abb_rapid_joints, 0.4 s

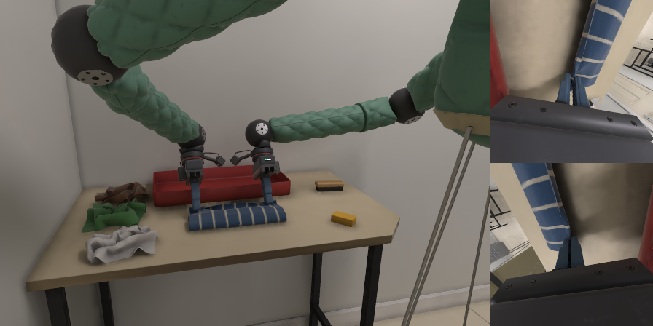R joints 49 26 -77 91 85 -84 -2, 615 39 33, -47 25 -85, 75 -40 -53, 3. L joints 71 33 -105 82 89 -92 -66, 713 224 33, -46 24 -85, -75 40 52, 7. Torso joints 864. Base. Camera -55 697 417, 73 -62 -28, -65 -76 0
T_ROB_R: MoveAbsJ [48.9,25.5,-77.4,91.3,84.9,-84.2,-1.9], vmax, fine, tool0;
T_ROB_R: g_MoveTo 2.5;
T_ROB_L: MoveAbsJ [70.8,33.4,-104.6,82.3,89.1,-91.9,-66.3], vmax, fine, tool0;
T_ROB_L: g_MoveTo 6.7;
Set_torso [864.2];
Set_base [0.0,0.0,0.0];

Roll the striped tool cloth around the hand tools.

T_ROB_R: MoveAbsJ [48.9,25.5,-77.3,90.6,85.1,-84.3,-2.6], vmax, fine, tool0;
T_ROB_R: g_MoveTo 0.0;
T_ROB_L: MoveAbsJ [70.6,32.7,-104.5,80.9,89.4,-92.4,-66.9], vmax, fine, tool0;
